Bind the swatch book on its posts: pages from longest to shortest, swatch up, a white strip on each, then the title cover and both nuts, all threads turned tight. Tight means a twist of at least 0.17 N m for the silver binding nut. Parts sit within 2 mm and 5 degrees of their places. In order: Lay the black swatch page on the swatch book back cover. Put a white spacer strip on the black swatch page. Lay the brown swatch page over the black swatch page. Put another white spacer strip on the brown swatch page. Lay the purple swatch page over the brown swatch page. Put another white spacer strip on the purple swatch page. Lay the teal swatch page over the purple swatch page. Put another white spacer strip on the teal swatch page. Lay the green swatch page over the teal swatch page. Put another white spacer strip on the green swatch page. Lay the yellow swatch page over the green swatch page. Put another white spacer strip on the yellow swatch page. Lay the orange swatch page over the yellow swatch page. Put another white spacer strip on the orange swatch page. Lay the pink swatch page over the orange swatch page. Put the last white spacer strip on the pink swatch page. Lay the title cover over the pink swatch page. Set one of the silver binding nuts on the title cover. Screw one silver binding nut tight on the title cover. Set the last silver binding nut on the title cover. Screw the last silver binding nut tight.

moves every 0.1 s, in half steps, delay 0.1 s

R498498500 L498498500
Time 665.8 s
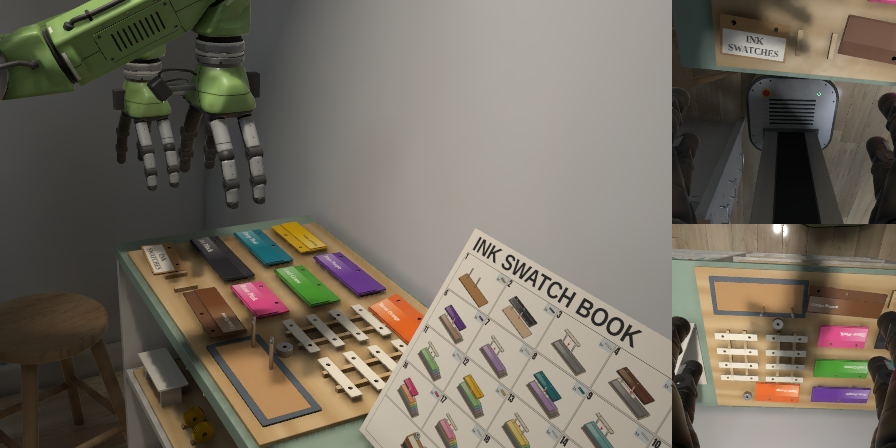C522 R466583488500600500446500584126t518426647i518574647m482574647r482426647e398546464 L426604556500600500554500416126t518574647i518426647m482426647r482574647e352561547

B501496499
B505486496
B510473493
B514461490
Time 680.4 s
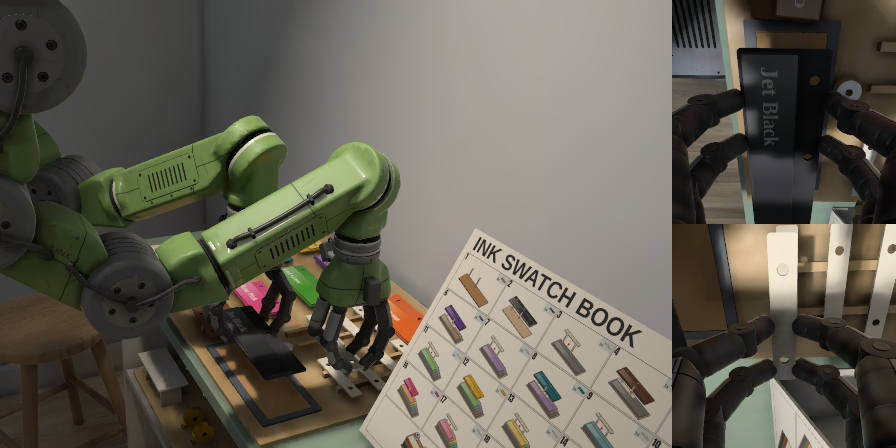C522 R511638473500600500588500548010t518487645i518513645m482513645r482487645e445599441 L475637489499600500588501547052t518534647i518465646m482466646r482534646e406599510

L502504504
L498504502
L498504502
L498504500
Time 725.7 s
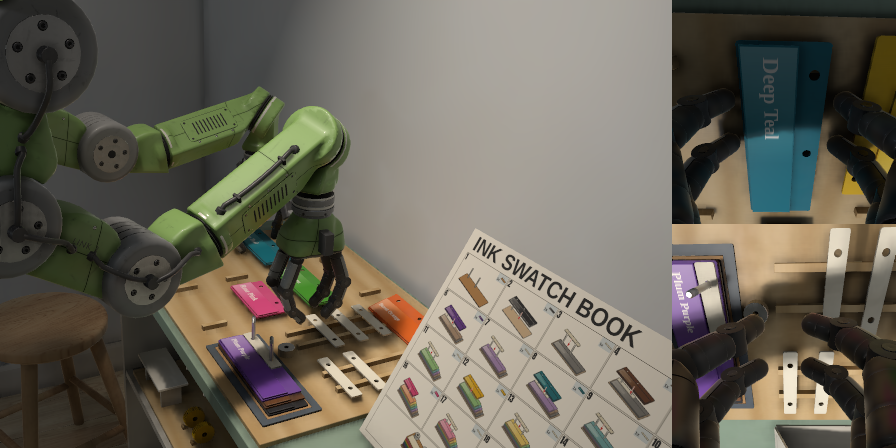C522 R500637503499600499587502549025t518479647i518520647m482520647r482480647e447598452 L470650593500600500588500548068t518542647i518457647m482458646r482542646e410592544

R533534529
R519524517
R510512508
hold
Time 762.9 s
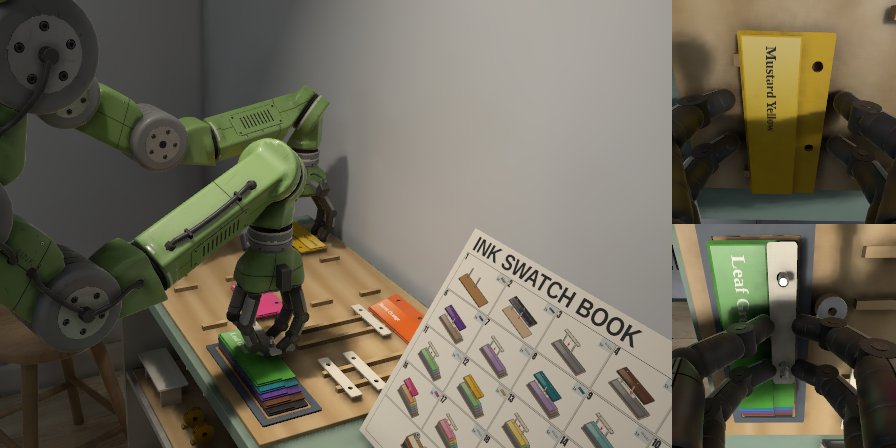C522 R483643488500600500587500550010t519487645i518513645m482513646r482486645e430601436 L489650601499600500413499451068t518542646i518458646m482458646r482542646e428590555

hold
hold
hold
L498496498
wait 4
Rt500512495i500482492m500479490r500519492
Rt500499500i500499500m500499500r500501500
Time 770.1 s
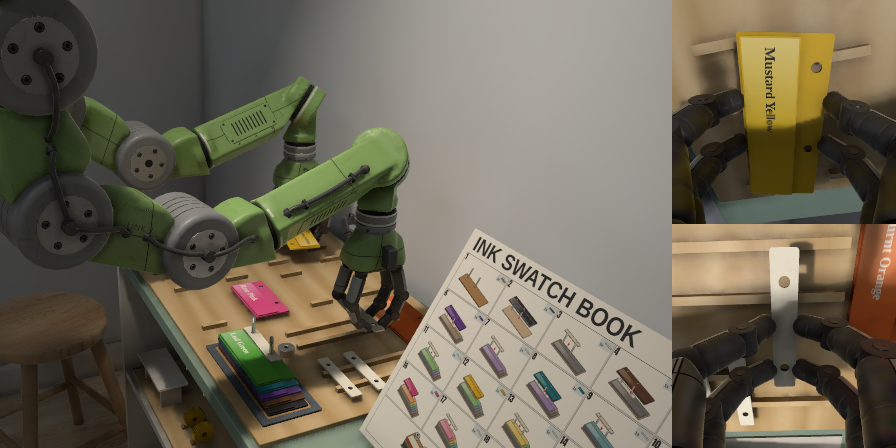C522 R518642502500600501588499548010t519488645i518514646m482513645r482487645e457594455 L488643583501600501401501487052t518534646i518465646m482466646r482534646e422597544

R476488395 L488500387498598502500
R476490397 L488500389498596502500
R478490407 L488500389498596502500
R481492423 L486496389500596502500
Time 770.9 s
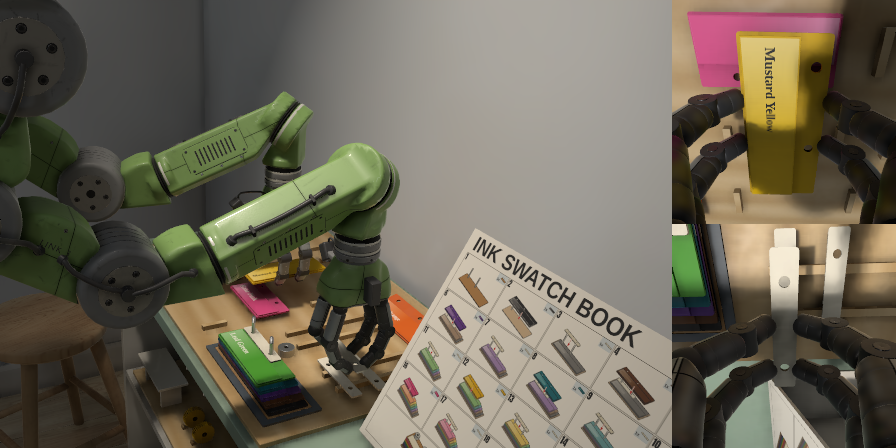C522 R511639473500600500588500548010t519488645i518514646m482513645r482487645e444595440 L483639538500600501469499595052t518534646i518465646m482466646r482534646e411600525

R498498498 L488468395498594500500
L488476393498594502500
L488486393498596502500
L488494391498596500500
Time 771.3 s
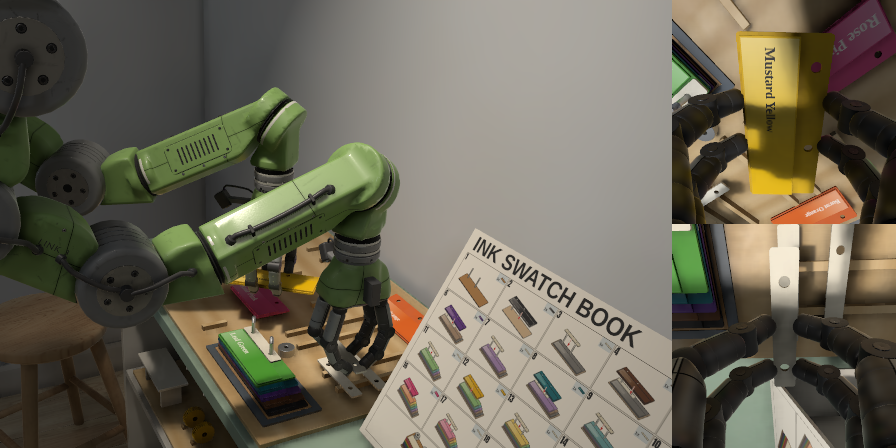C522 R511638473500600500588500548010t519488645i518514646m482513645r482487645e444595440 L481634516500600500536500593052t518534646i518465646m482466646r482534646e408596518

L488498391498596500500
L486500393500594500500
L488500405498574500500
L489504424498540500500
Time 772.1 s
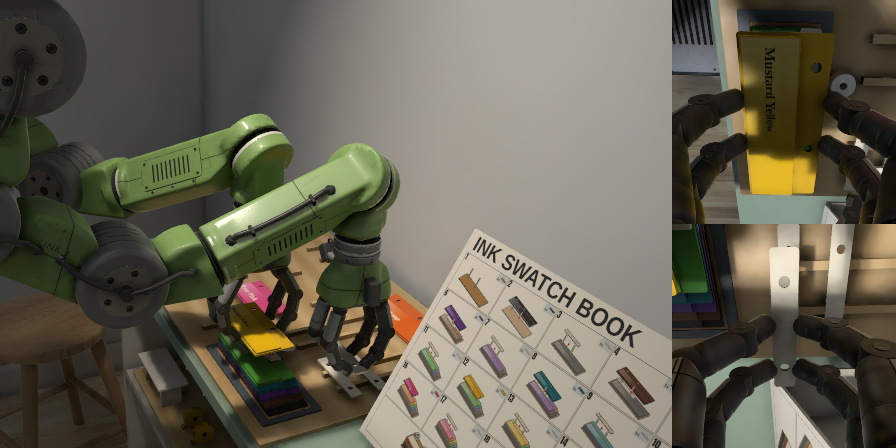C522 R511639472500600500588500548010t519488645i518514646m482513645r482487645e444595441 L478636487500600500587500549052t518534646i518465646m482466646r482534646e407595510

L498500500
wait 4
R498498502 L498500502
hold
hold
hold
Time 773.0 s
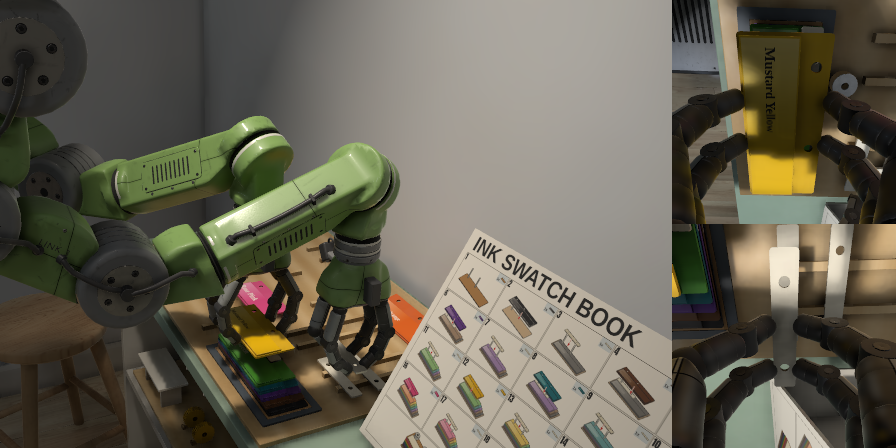C522 R511639473500600500588500548010t519488645i518514646m482513645r482487645e444595441 L478636487500600500587500549052t518534646i518465646m482466646r482534646e407595510

L496502502
L494504504500502500500
L496506504
L498506502
L498506500
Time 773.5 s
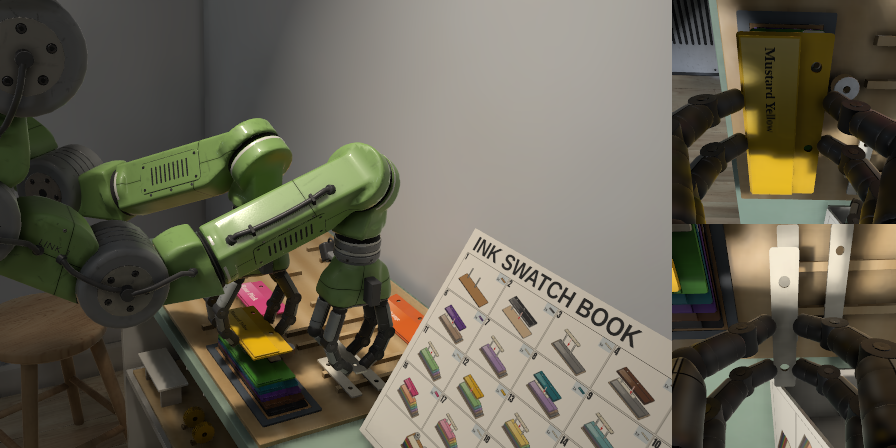C522 R511638473500600500588500548010t519488645i518514646m482513645r482487645e444595441 L477638488500600500588500548052t518534646i518465646m482466646r482534646e407596510

L498506500
hold
hold
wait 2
L498502502
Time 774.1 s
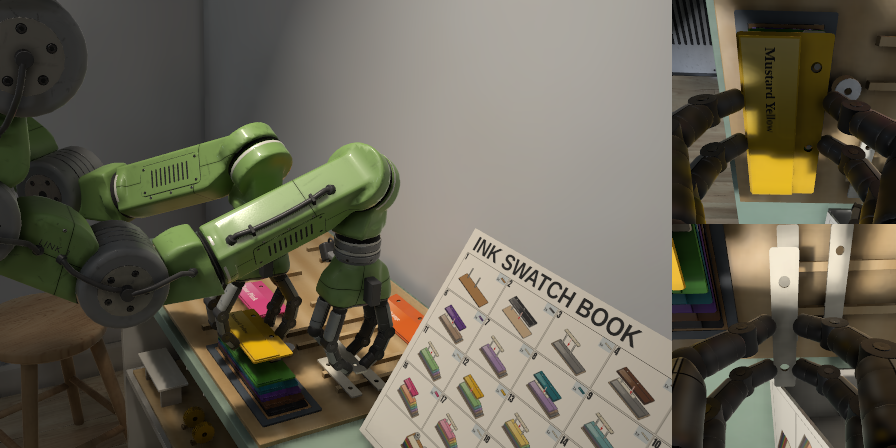C522 R511639473500600500588500548010t519488645i518514646m482513645r482487645e444595441 L477638488500600500588500548052t518534646i518465646m482466646r482534646e406596510

L498506502
L498508502
L498510500
L498514500
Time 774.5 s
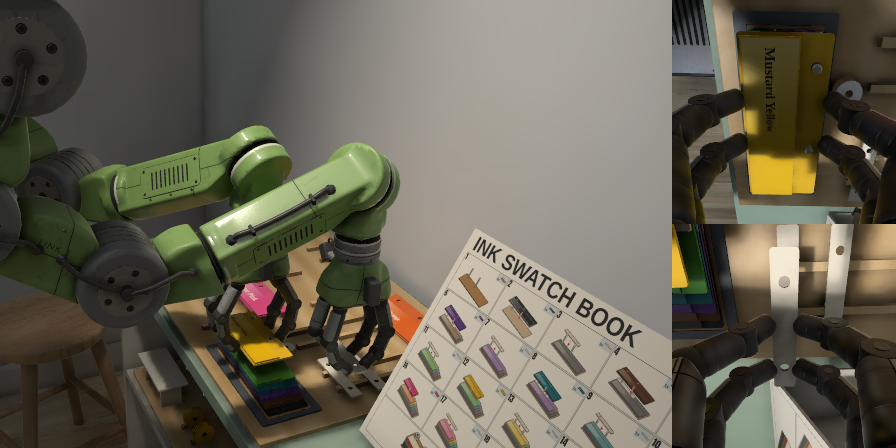C522 R511639473500600500588500548010t519488645i518514646m482513645r482487645e444595441 L477640488500600500588500548052t518534646i518465646m482466646r482534646e406597510

L498516500
L498516500
L498516500
L498510502
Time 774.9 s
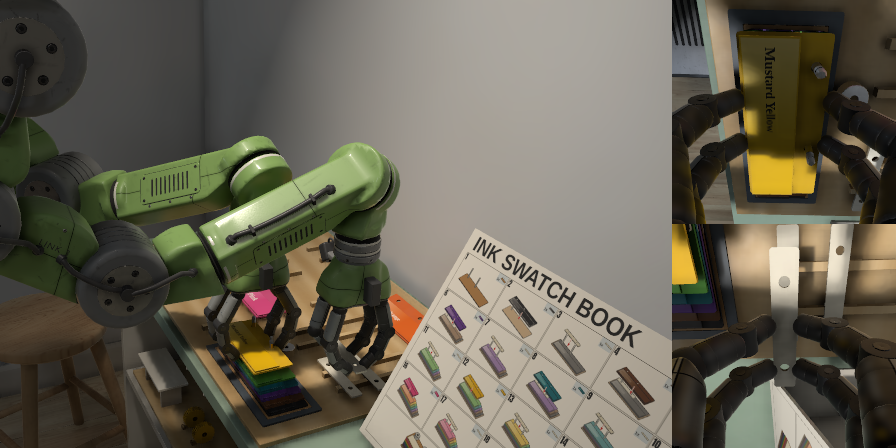C522 R511639473500600500588500548010t519488645i518514646m482513645r482487645e444595441 L477644488499600500588501548052t518534646i518465646m482466646r482534646e406599510

L498506502
hold
hold
hold
hold
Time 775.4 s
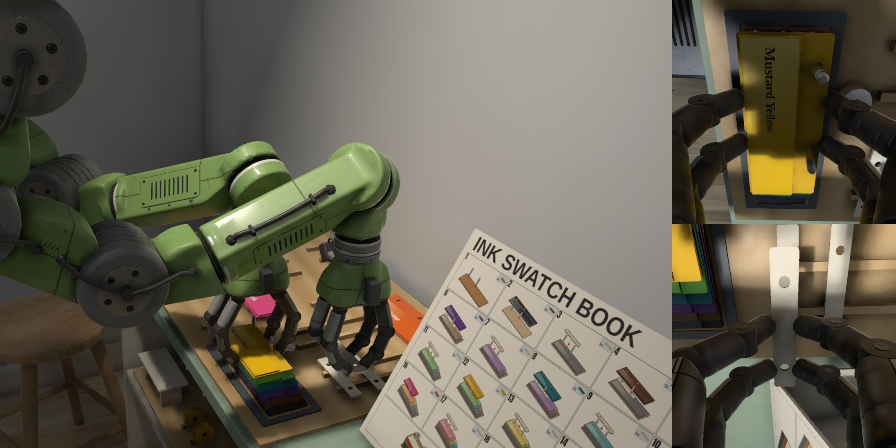C522 R511639473500600500588500548010t519488645i518514646m482513645r482487645e444595441 L477645488500600500588500548056t518535647i518464647m482464647r482536647e406599510

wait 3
Lt500491498i500514497m500514497r500487497
Lt500498500i500503500m500503500r500497500
Lt500501500i500499500m500499500r500501500
Lt500501500i500499500m500499500r500501500
Lt500502500i500498500m500498500r500502500
Lt500502500i500498500m500498500r500502500
Lt500507500i500494500m500494500r500506500
Lt500506500i500495500m500495500
Lt500504500
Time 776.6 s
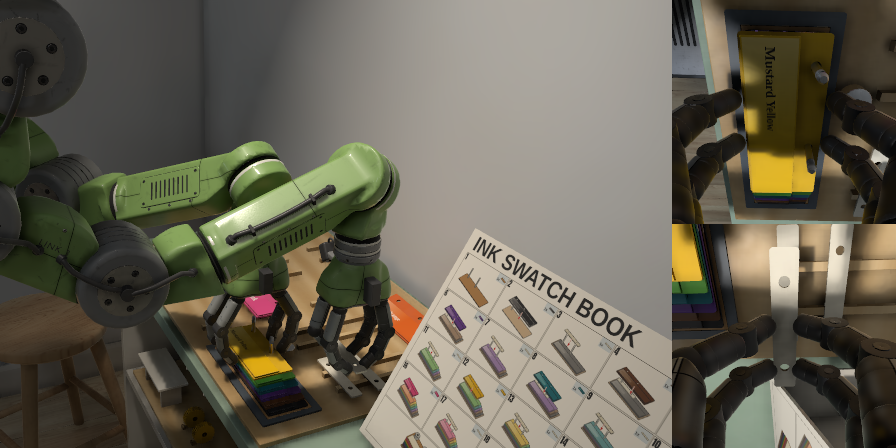C522 R511639473500600500588500548010t519488645i518514646m482513645r482487645e444595441 L477645488500600500588500548064t518540647i518460647m482460647r482539647e406599510

hold
L498496500
L498486500
L498472500
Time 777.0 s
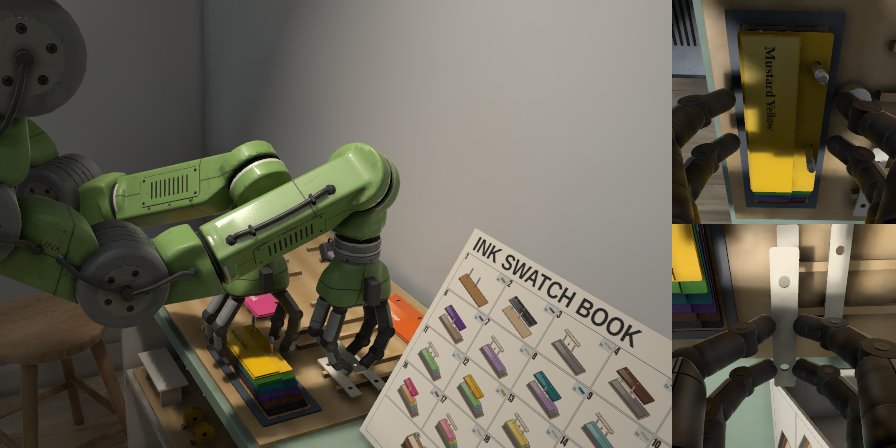C522 R511639473500600500588500548010t519488645i518514646m482513645r482487645e444595441 L477644488500600500588500548068t518542647i518458647m482458647r482542647e406599510

L498452504
L497446516
L496456548
R496498502 L495474578
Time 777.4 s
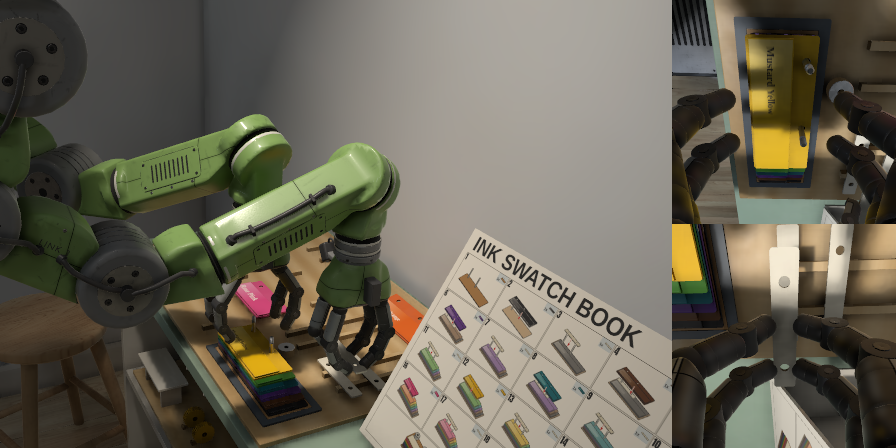C522 R511639473500600500588500548010t519488645i518514646m482513645r482487645e444595441 L477634492500600500588500548068t518542647i518458647m482458647r482542647e406594511

R488494506 L494492592
R478488511 L496506596
R463482519 L496518594
R449480528 L494524592
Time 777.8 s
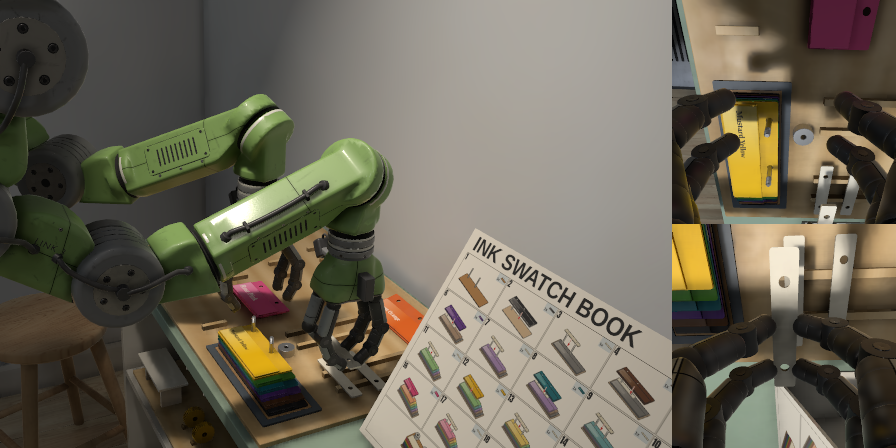C522 R507636475500600500588500548010t519488645i518514646m482513645r482487645e442595440 L477635511500600499588501548068t518542647i518458647m482458647r482542647e403594517

R433484535 L494528590
R422488543500498500500e462494491 L495528586
R418494545e464496489 L497522572
R422500543e470496487 L496518554
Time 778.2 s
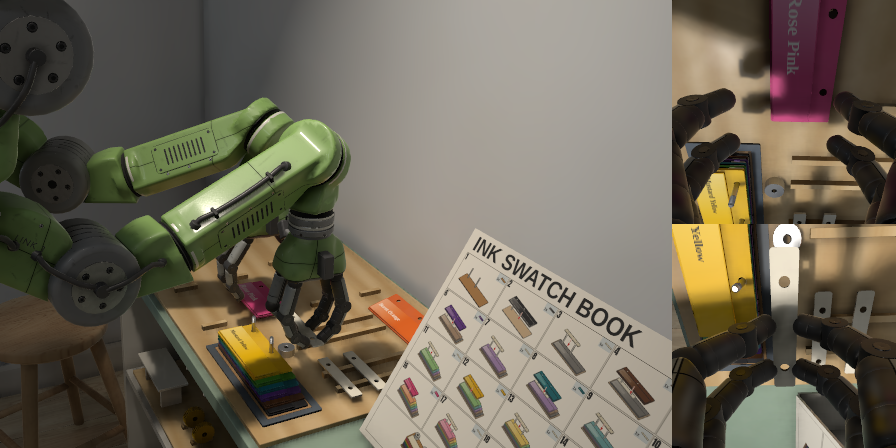C522 R493634483501600500587499549010t519488645i518514646m482513645r482487645e434594438 L476640529500600499588501548068t518542647i518458647m482458647r482542647e402596521

R437506534e476498489 L497512534
R453510524e484502491 L499506520
R473514513
R488512506 L498500502
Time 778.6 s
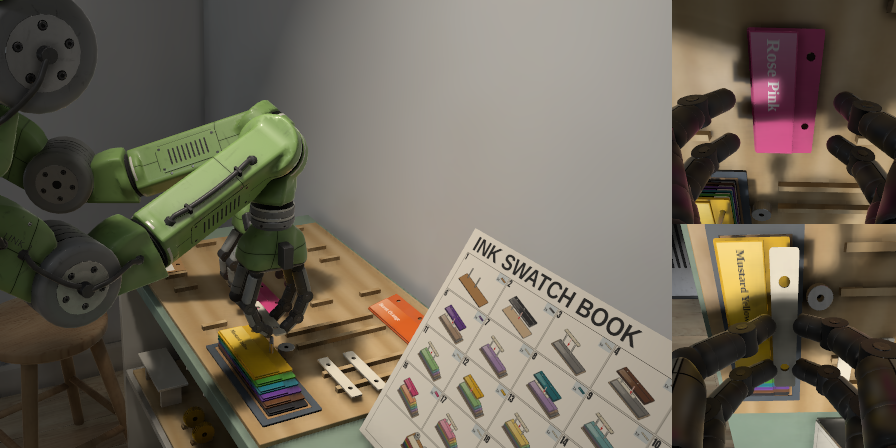C522 R482636489501600500587500549010t519488645i518514646m482513645r482487645e430595436 L476642534500600500588501548068t518542647i518458647m482458647r482542647e402597522

hold
R498502500
hold
R498500498500498500500
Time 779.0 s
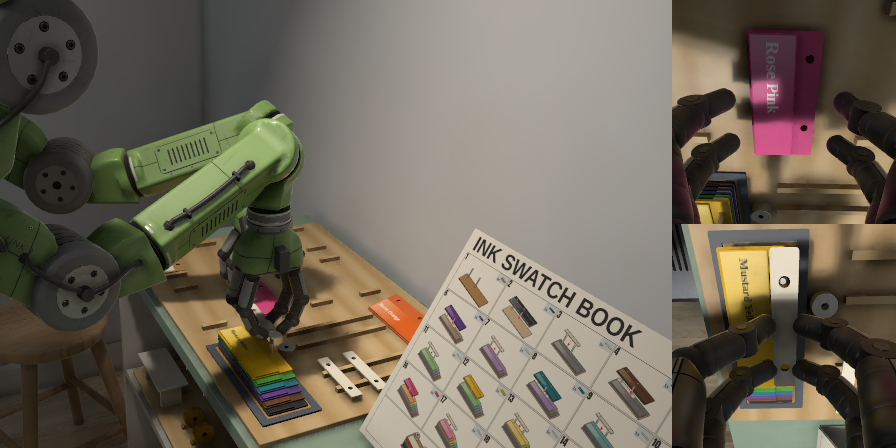C522 R482637489500600500587500549010t519488645i518514646m482513645r482487645e430595436 L476642534500600500588500548068t518542647i518458647m482458647r482542647e402597522

hold
hold
R500502500
R500504500
R498506498
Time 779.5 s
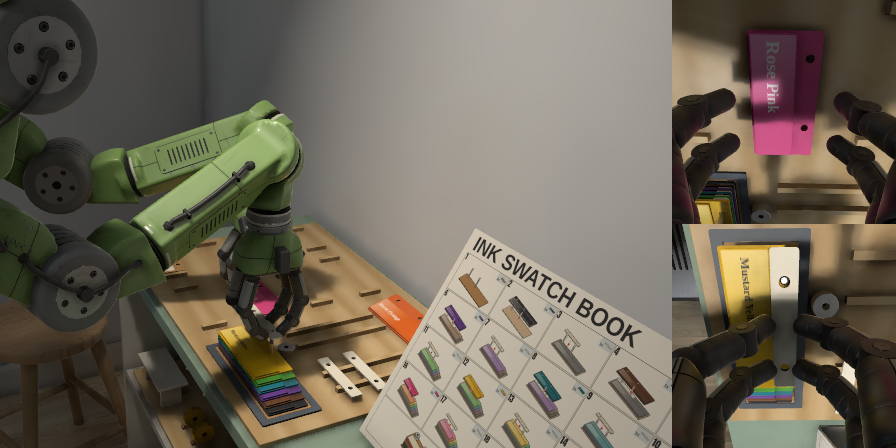C522 R482637489500600500587500550010t519488645i518514646m482513645r482487645e430595436 L476642534500600500588500548068t518542647i518458647m482458647r482542647e402597522

R498504498
R498504500
R498504500
hold
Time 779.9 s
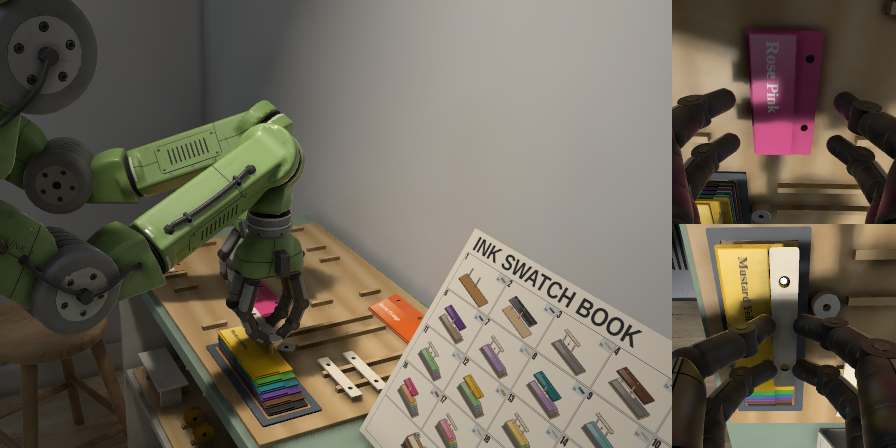C522 R482639489500600500587500550010t519488645i518514646m482513645r482487645e430596436 L476642534500600500588500548068t518542647i518458647m482458647r482542647e402597522

hold
hold
R500502500
R500506500500498500500
R500510498
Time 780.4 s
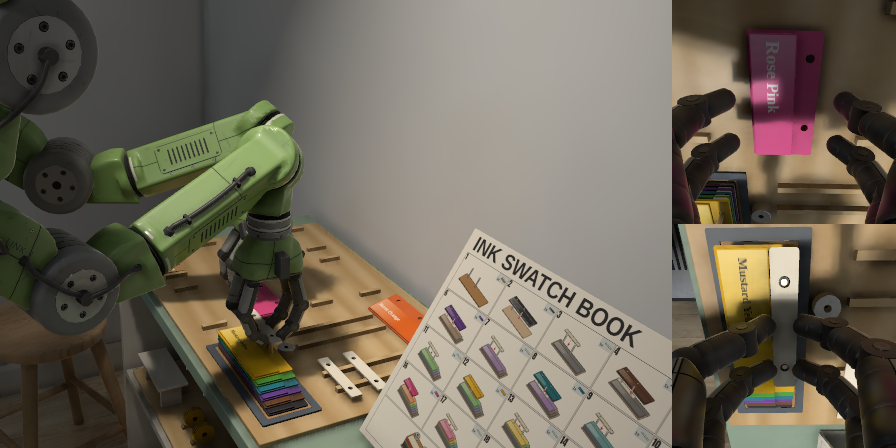C522 R482639489500600500587500550010t519488645i518514646m482513645r482487645e430596436 L476642534500600500588500548068t518542647i518458647m482458647r482542647e402597522

R498510498
R498508500
R498506500
R498504500
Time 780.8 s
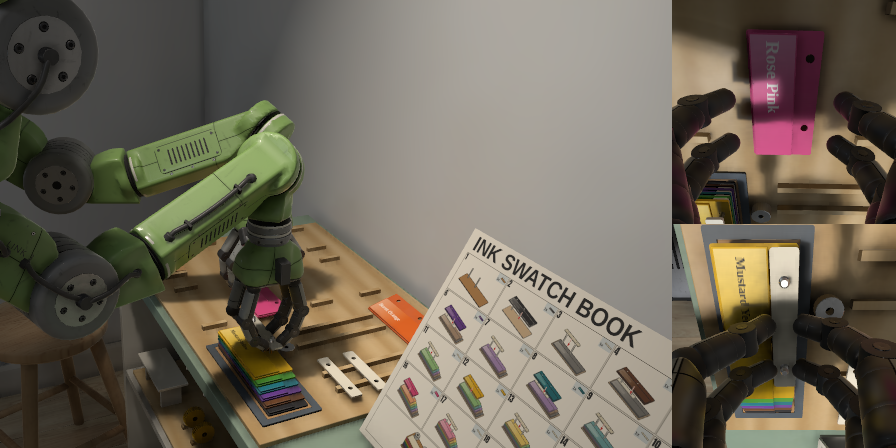C522 R482641489500600500586500550010t519488645i518514646m482513645r482487645e430597436 L476642534500600500588500548068t518542647i518458647m482458647r482542647e402597522

hold
hold
hold
Rt500513494i500480491m500481492r500518492
Rt500501500i500499500m500499500r500501500
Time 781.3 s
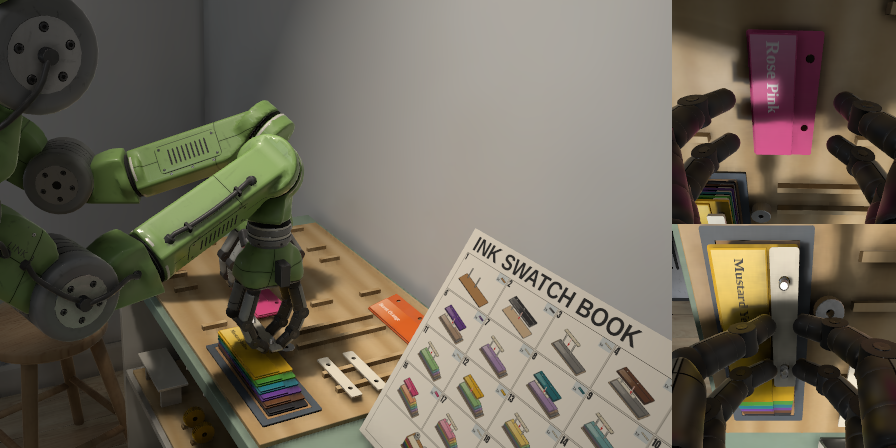C522 R482642489500600500586500550010t519488645i518514646m482513645r482487645e430598436 L476642534500600500588500548068t518542647i518458647m482458647r482542647e402597522

Rt500499500i500501500m500501500r500499500
Rt500499500i500501500m500501500r500499500
Rt500498499i500501499m500501499r500499499
Rt500498499i500502499m500502499r500498499
Rt500490500i500509500m500509500r500491500
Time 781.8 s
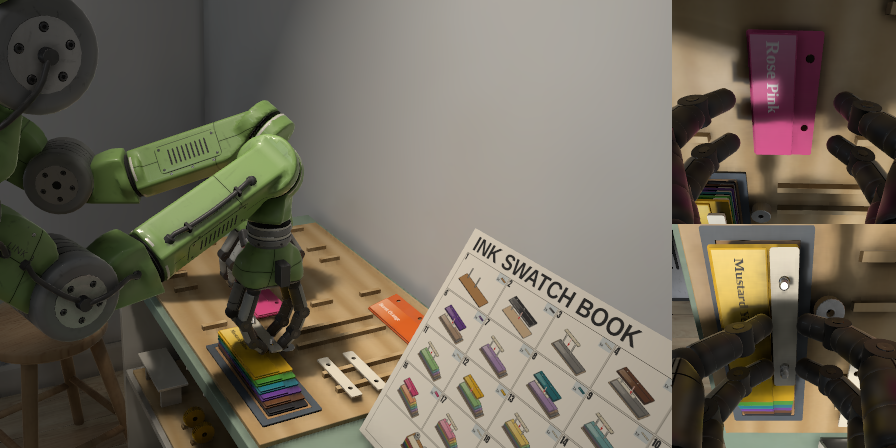C522 R482642489500600500586500550016t519485645i518517646m482516646r482484646e430598436 L476642534500600500588500548068t518542647i518458647m482458647r482542647e402597522

Rt500486501i500513501m500514501r500486501
Rm500512501
hold
hold
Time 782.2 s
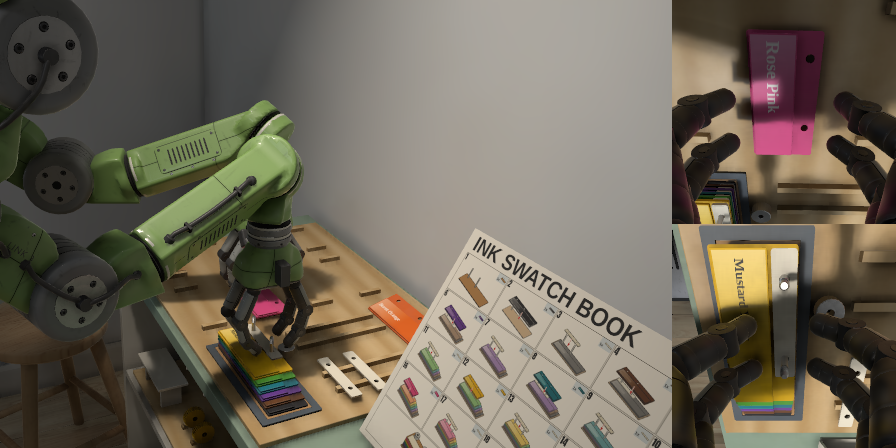C522 R482642489500600500586500550041t519471646i518528646m482528646r482472646e430598436 L476642534500600500588500548068t518542647i518458647m482458647r482542647e402597522

hold
R498492500
R498478500
R508464504
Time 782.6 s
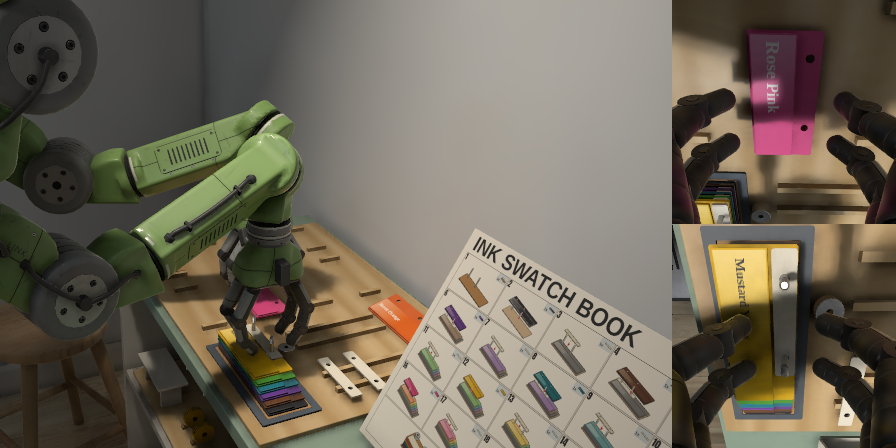C522 R482640489500600500586500550043t519470646i518530647m482530646r482470646e430597436 L476642534500600500588500548068t518542647i518458647m482458647r482542647e402597522

R523454515
R547460532502500498500
R572480549504502496500
R588498557504502494500
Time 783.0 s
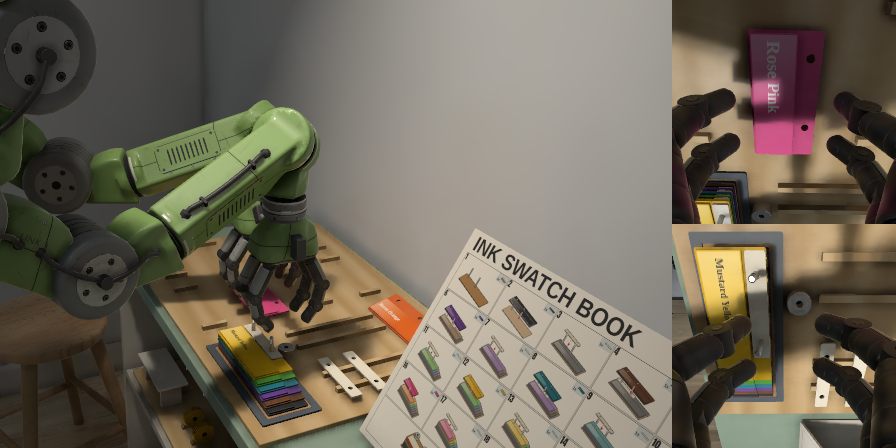C522 R492633495501600501587499550043t519470646i518530647m482530646r482470646e438593443 L476642534500600500588500548068t518542647i518458647m482458647r482542647e402597522

R594508562504502492500e568498559
R594514562504502490500e564500557 Le496478500
R592518562506502490500e562496554
R590518560506502490500
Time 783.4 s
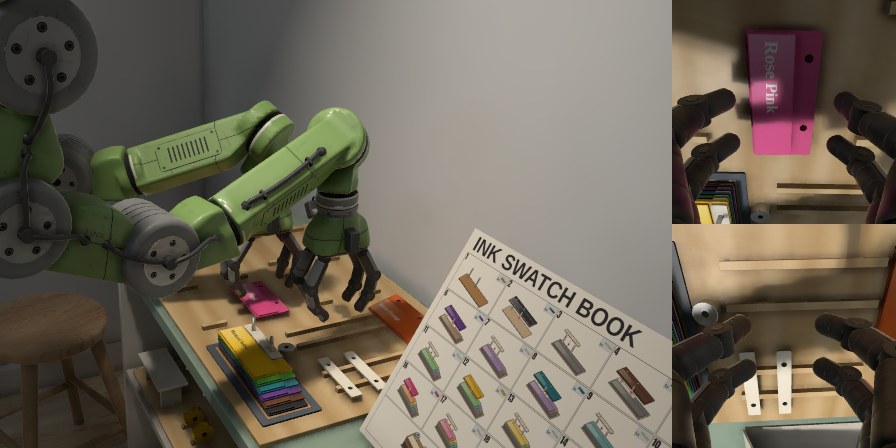C522 R512636508505600503587494549043t519470646i518530647m482530646r482470646e452592456 L476642534500600500588500548068t518542647i518458647m482458647r482542647e401594522

R590522560506502490500
R584516555506502488500
R568514545506502490500
R549510532506502490500
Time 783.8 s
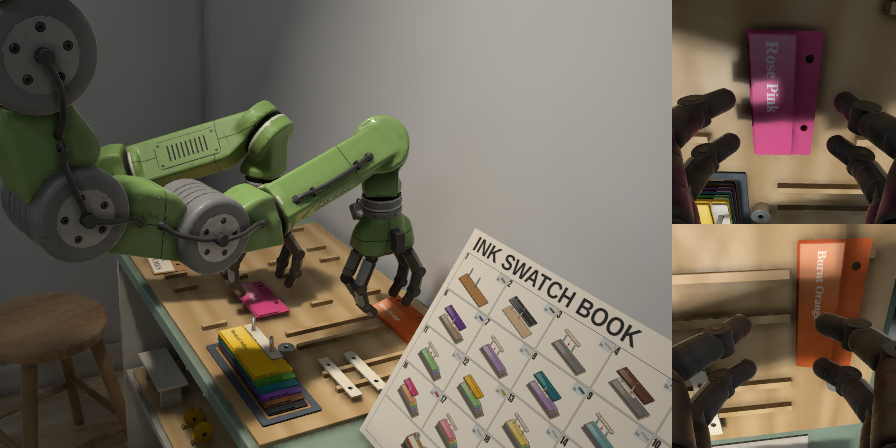C522 R529640519510599505587489547043t519470646i518530647m482530646r482470646e464589465 L476642534500600500588500548068t518542647i518458647m482458647r482542647e401594522

R529506519
R514504511504500496500
hold
hold
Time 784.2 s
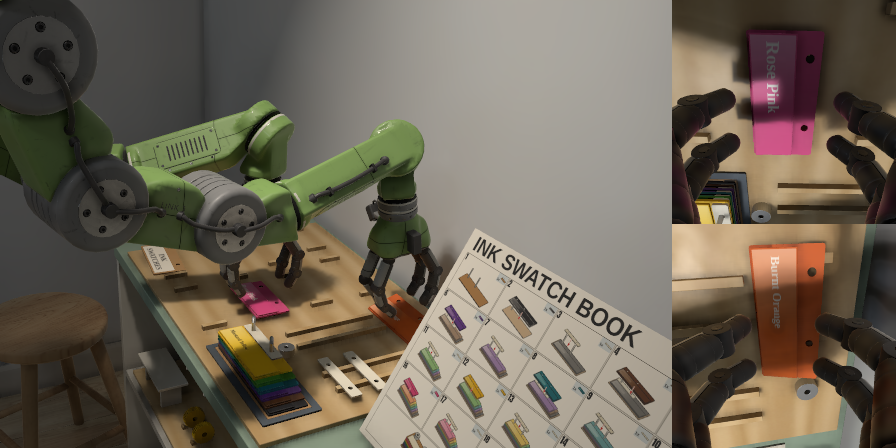C522 R533641522513599507587485546043t519470646i518530647m482530646r482470646e467588467 L476642534500600500588500548068t518542647i518458647m482458647r482542647e401594522

hold
R498498500
R498504500
R496512498
R494520496
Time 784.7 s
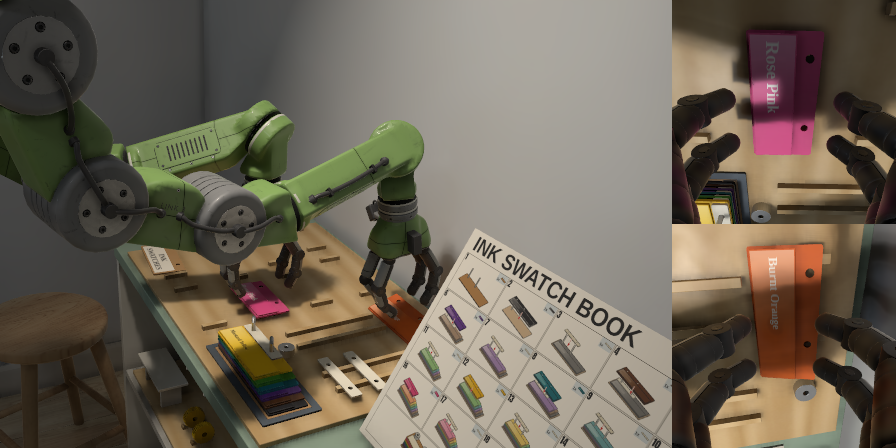C522 R533642522513599507587485546043t519470646i518530647m482530646r482470646e467589467 L476642534500600500588500548068t518542647i518458647m482458647r482542647e401594522

R496522498
R498522500
R498518500
R498514498
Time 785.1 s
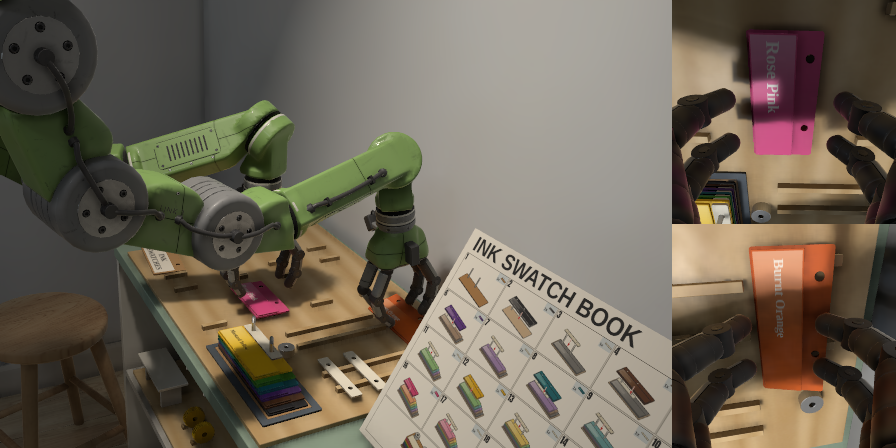C522 R533647522513599507587485546043t519470646i518530647m482530646r482470646e466590467 L476642534500600500588500548068t518542647i518458647m482458647r482542647e401594522

R500508498
R500504500
R500502500
R502500502
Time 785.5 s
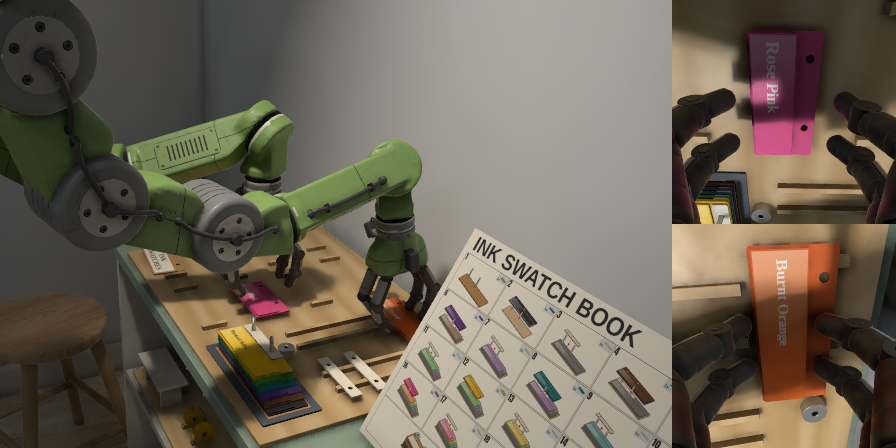C522 R533649522513599507587485546043t519470646i518530647m482530646r482470646e466591467 L476642534500600500588500548068t518542647i518458647m482458647r482542647e401594522

R506498502
R508498504
R510498504
R510498504
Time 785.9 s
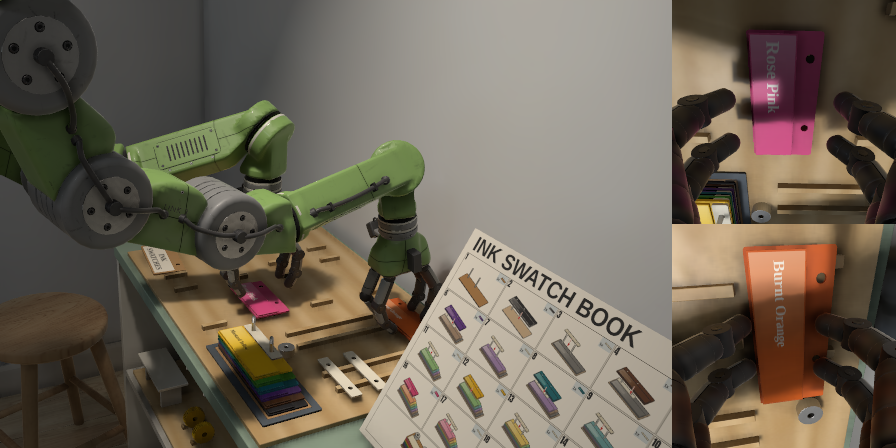C522 R535649523513599507587485546043t519470646i518530647m482530646r482470646e468589468 L476642534500600500588500548068t518542647i518458647m482458647r482542647e401594522

R510498504
R508498504
hold
R500496500
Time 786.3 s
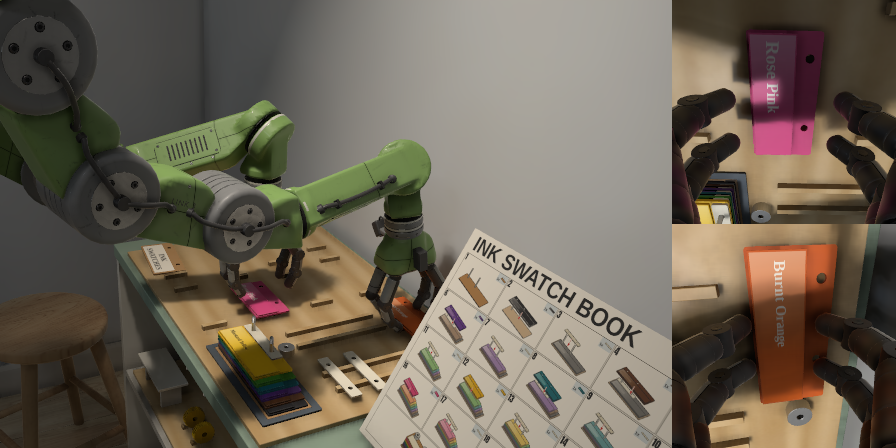C522 R537649524513599507587485546043t519470646i518530647m482530646r482470646e470588469 L476642534500600500588500548068t518542647i518458647m482458647r482542647e401594522

R498492500
R498486498
R496480498
R498480498500500502500
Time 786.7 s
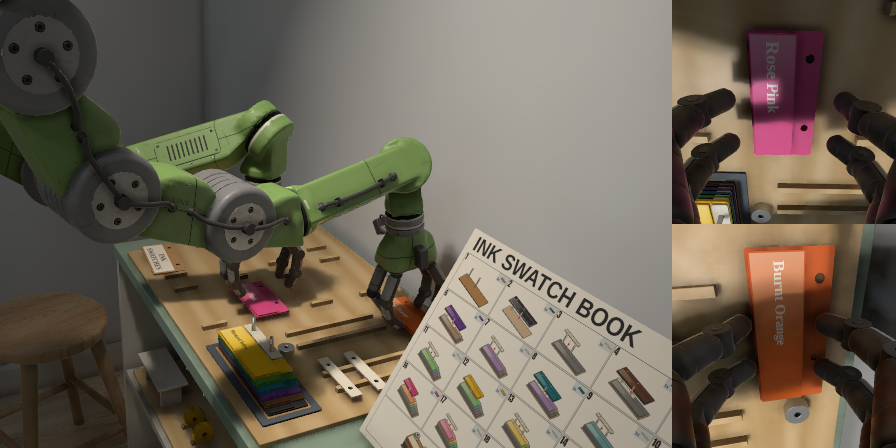C522 R537647524513599507587485546043t519470646i518530647m482530646r482470646e469588469 L476642534500600500588500548068t518542647i518458647m482458647r482542647e401594522

R500486502496500506500
R504492504494500512500
R508494508494500512500
R508496508494500512500
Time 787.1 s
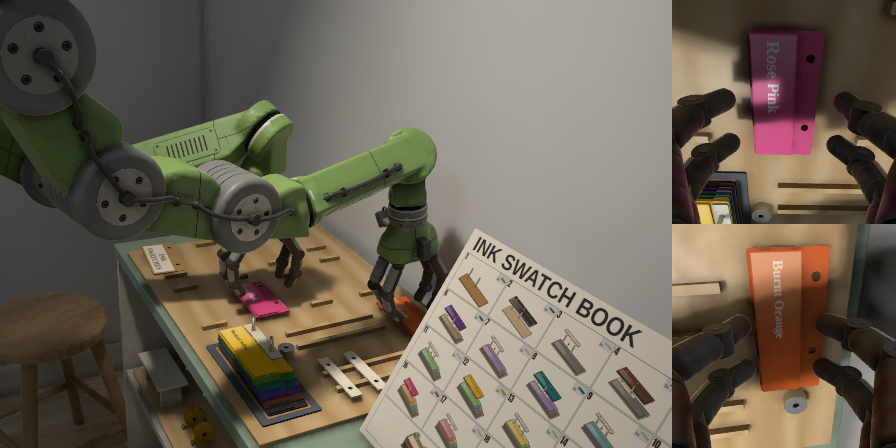C522 R537645524508600505588491547043t519470646i518530647m482530646r482470646e474582472 L476642534500600500588500548068t518542647i518458647m482458647r482542647e401594522

R506496508494500512500
R502494504496500510500
hold
R498498498
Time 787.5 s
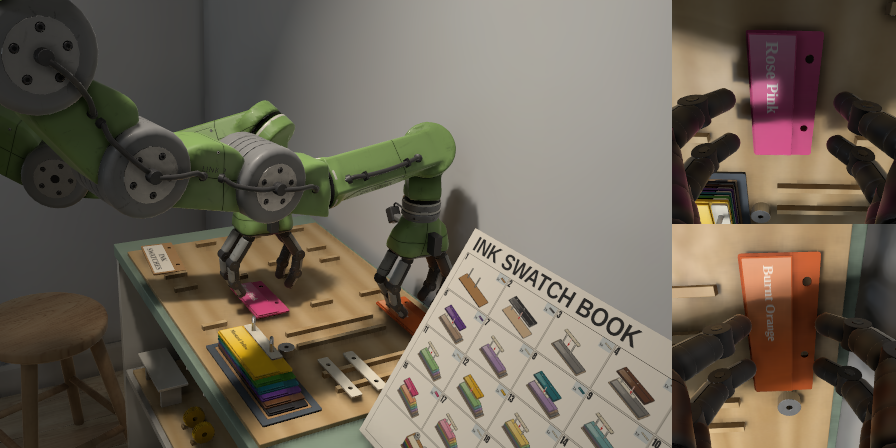C522 R538644526500600501588499547043t519470646i518530647m482530646r482470646e478576476 L476642534500600500588500548068t518542647i518458647m482458647r482542647e401594522

R498498498500500500500
hold
hold
hold
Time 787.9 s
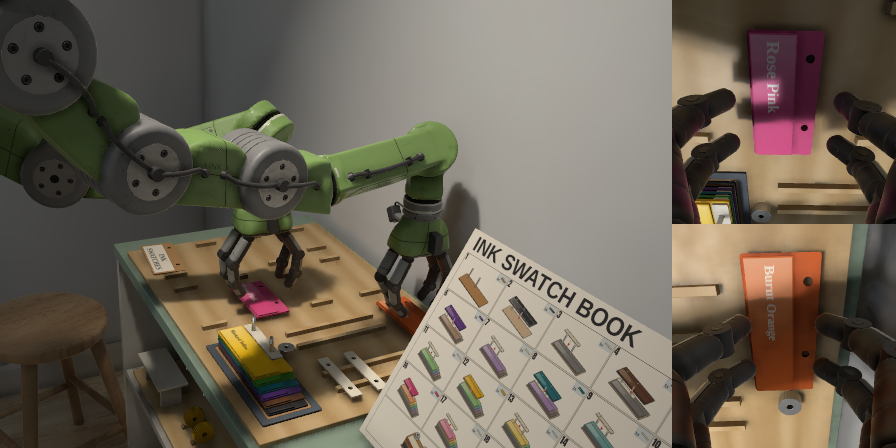C522 R538644526500600501588500547043t519470646i518530647m482530646r482470646e479576476 L476642534500600500588500548068t518542647i518458647m482458647r482542647e401594522

Rt500497500i500504500m500503500r500497500
Rt500491500i500509500m500509500r500491500
Rt500488500i500512500m500512500r500488500
hold
hold
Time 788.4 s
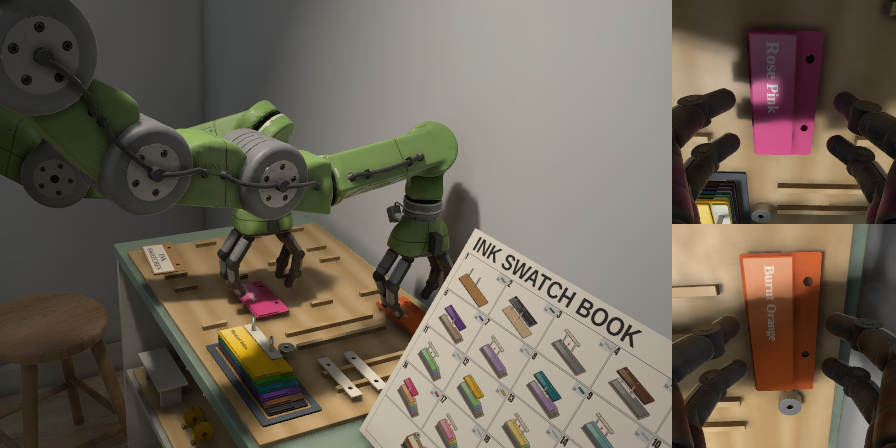C522 R538644526500600501588499547065t519459646i518540647m482540646r482460646e479576476 L476642534500600500588500548068t518542647i518458647m482458647r482542647e401594522

hold
R498500498
R498506498
R496512500
R496516500
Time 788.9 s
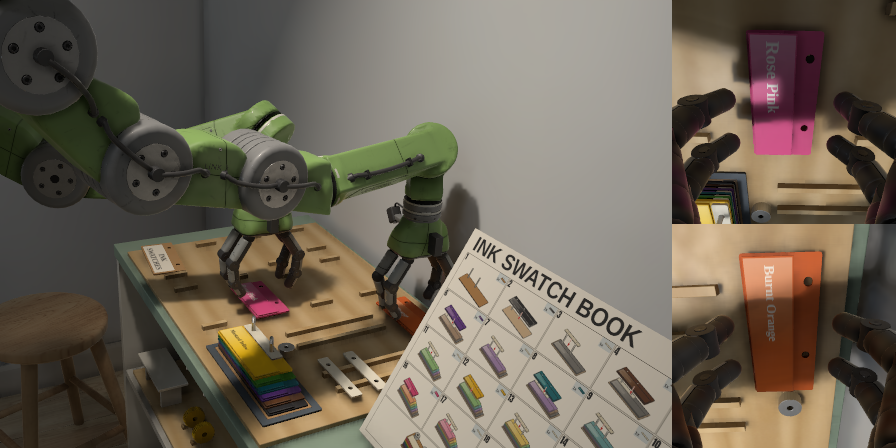C522 R538645526500600500588500547068t519458646i518542647m482542646r482458646e479577476 L476642534500600500588500548068t518542647i518458647m482458647r482542647e401594522

R498518500
R498518498
R498514500500500500500
R498508498
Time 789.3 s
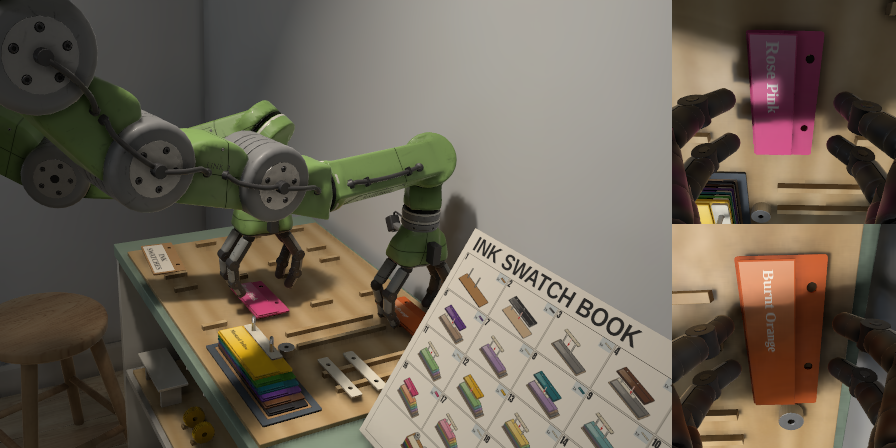C522 R538649526500600500588500547068t519458646i518542647m482542646r482458646e479577476 L476642534500600500588500548068t518542647i518458647m482458647r482542647e401594522

R498502498
R498500498
hold
hold
